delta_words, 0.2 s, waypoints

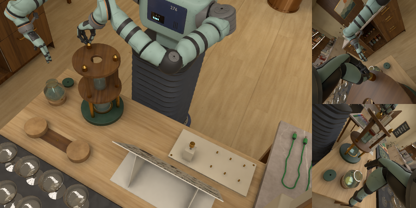R -448 882 938, 0 100 0, 73 0 -68, 81, tips 9 -12 102, 18 91 103, 4 93 105. L -218 741 882, 0 100 0, 97 0 -23, 0, tips 13 -35 103, 18 -46 105, 4 -47 105. Base. Camera 1115, 6 79 61, 100 -8 0

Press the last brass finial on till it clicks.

R right 0t500500500i500499501m500500500 L down 13 tipaway 0t500498499i500506497m500501499 B500500500
